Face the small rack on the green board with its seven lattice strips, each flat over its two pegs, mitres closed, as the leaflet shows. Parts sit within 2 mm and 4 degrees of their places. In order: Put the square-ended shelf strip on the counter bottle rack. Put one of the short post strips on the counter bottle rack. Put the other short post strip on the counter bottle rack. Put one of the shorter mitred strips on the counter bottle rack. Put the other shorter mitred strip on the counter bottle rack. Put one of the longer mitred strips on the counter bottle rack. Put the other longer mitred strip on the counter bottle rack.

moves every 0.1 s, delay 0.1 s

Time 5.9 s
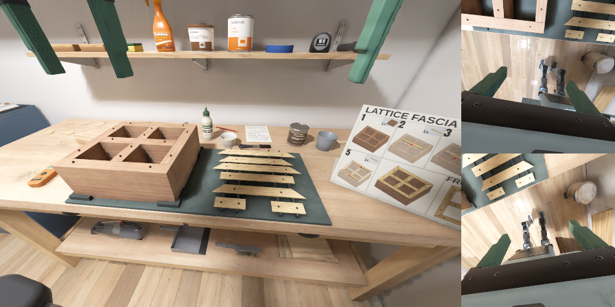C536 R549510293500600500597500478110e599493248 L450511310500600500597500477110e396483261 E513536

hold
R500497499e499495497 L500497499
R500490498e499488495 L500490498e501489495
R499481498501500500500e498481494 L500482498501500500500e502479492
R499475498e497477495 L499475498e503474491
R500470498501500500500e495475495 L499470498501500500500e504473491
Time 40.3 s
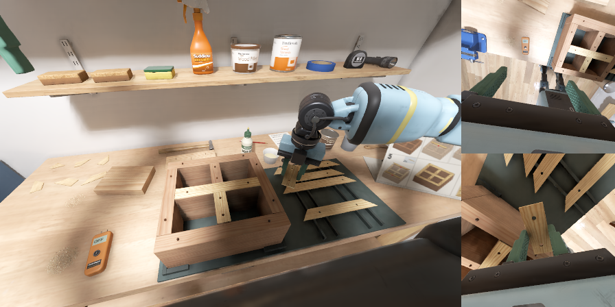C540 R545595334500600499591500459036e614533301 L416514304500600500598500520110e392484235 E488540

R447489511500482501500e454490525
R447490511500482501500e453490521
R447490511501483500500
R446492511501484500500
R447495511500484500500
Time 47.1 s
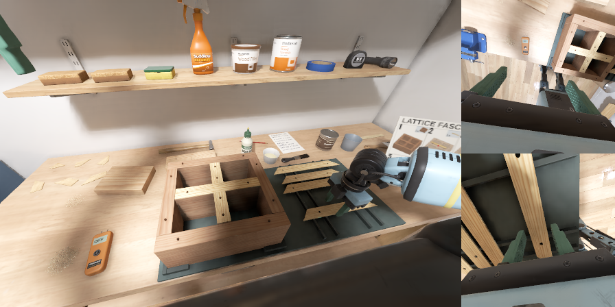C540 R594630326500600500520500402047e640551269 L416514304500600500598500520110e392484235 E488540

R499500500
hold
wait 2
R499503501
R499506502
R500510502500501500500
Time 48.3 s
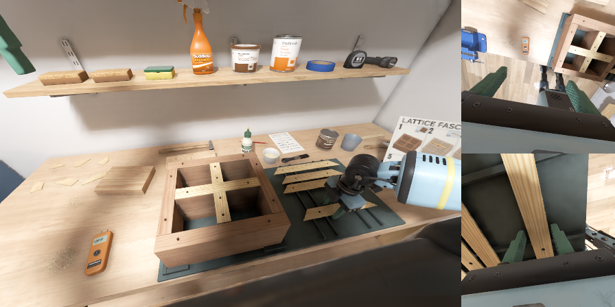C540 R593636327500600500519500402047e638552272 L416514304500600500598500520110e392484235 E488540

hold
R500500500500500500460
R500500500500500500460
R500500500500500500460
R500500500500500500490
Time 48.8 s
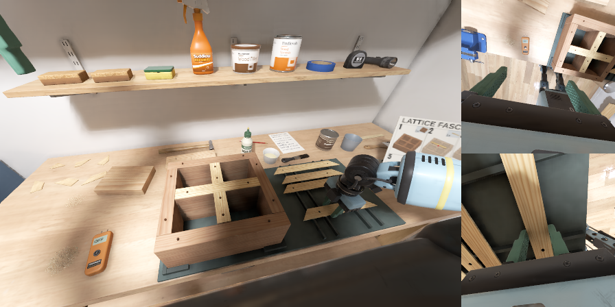C540 R593636327500600500519500402037e638552272 L416514304500600500598500520110e392484235 E488540

R500500500500500500490
R500500500500500500490
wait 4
R500495500
R500489500500499500500
R498482500500496500500
R495478500500492500500
R490473501500487500500
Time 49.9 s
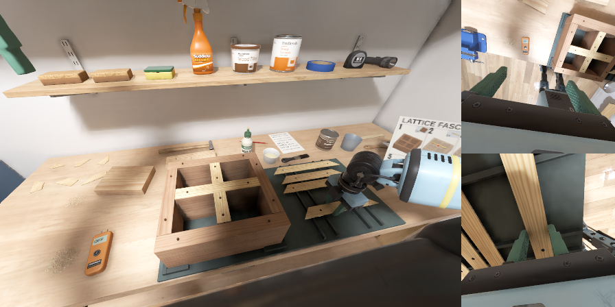C540 R593631327500600500523500403037e639551270 L416514304500600500598500520110e392484235 E488540

R484470500500483500500
R477467500500478500500
R471465500500475500500
R466464500500472500500
R463465499500469500500e486483525
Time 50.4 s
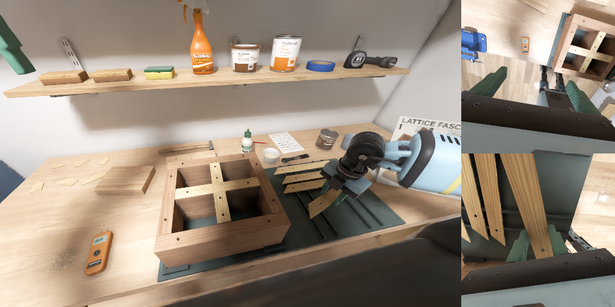C540 R581613327500600500558500418037e636547276 L416514304500600500598500520110e392484235 E488540

R460468500500468500500
R458471500500469500500
R455475500500469500500
R454478500500469500500
R454484500500470500500
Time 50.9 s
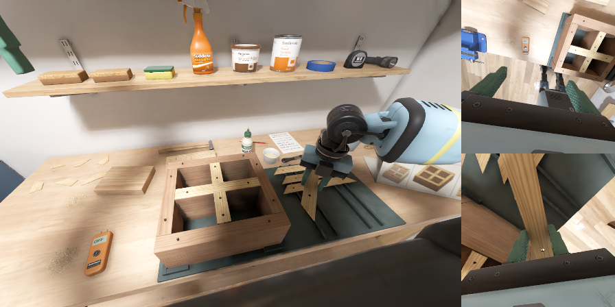C540 R558597327500600500594500465037e624537292 L416514304500600500598500520110e392484235 E488540

R455491500500473500500e468485529
R459498500500478500500
R464503501500481500500
R471509501500485501500
R479511500500489501500
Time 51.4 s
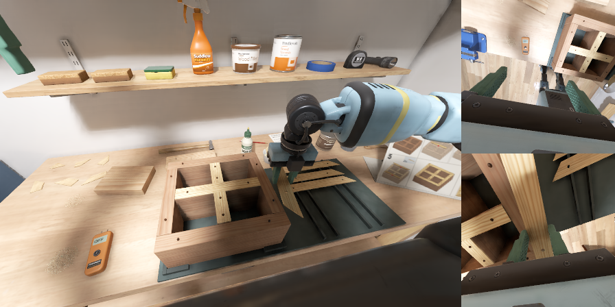C540 R536595327500600499600500509037e608533306 L416514304500600500598500520110e392484235 E488540

R487509500500493500500
R493506500500496500500
R497503500
hold
hold
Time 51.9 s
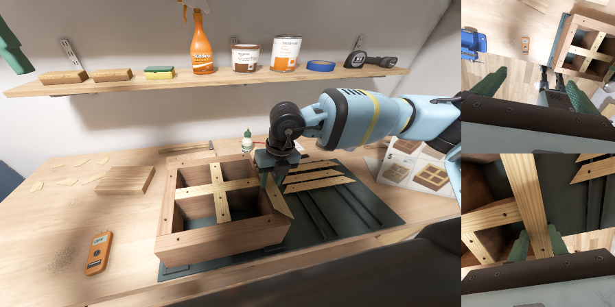C540 R530598327500600499598500519037e604534308 L416514304500600500598500520110e392484235 E488540

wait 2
R500507501500499500500
R501513501
R501514500
R500509500
R499506500
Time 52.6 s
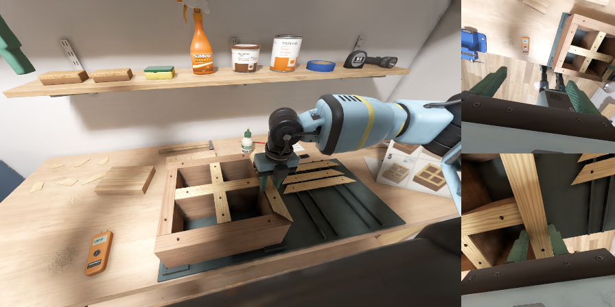C540 R531602327500600499598500520037e604537309 L416514304500600500598500520110e392484235 E488540

R500505500
R501502500
R502501501
R502501501
R501502501
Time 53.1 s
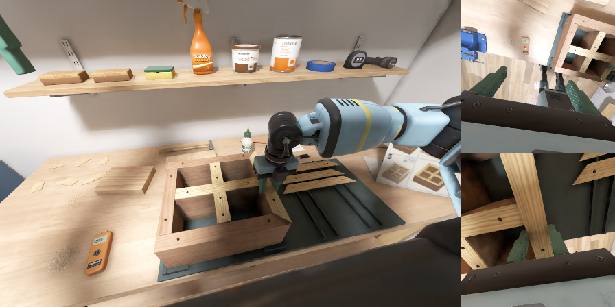C540 R531604327500600499598500519037e605538309 L416514304500600500598500520110e392484235 E488540

Re499497500
hold
hold
R501501500500500500512
hold
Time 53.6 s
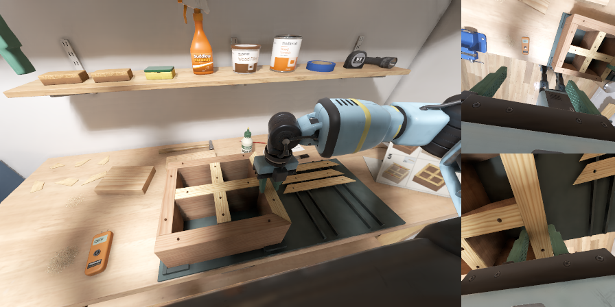C540 R531605327500600499598500519039e604537309 L416514304500600500598500520110e392484235 E488540

hold
hold
hold
hold
hold
R500495500
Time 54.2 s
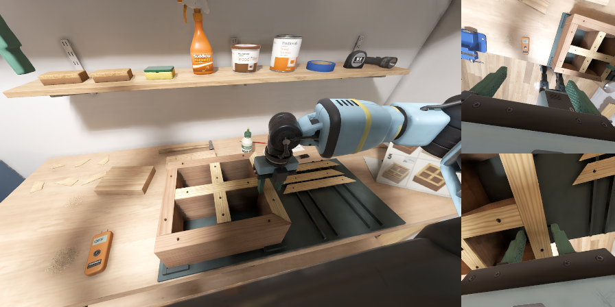C540 R531605327500600499598500519049e604537309 L416514304500600500598500520110e392484235 E488540

R501489501
R504483503500504500500
R508480506500508500500
R516481513500513500500
R525484519500517500495
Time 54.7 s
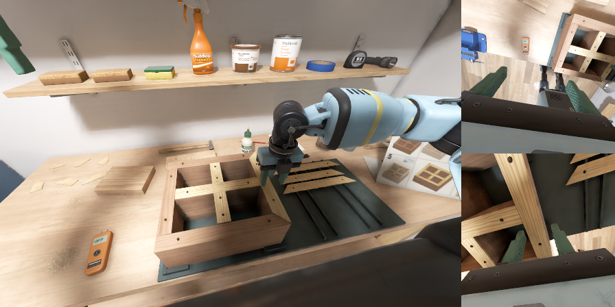C540 R535596330500600499600500508049e607534306 L416514304500600500598500520110e392484235 E488540

R532491525500521500500
R537498528500525500500e517501487
R540507531500528500500
R541513532500530500500
R541520531500532499500
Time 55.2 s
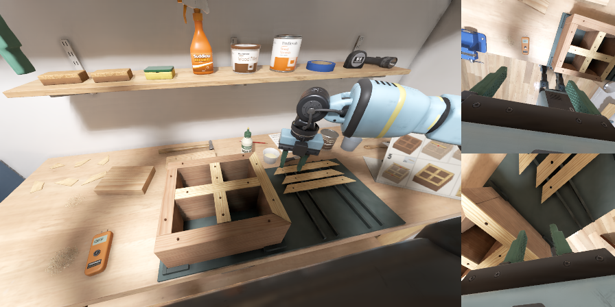C540 R555597345499600499592501461044e617537300 L416514304500600500598500520110e392484235 E488540

R540523531501532499500
R538527529501532499500
R536530527500531500500e502510500
R532532525500529500500e499509502
R529533523501527500500
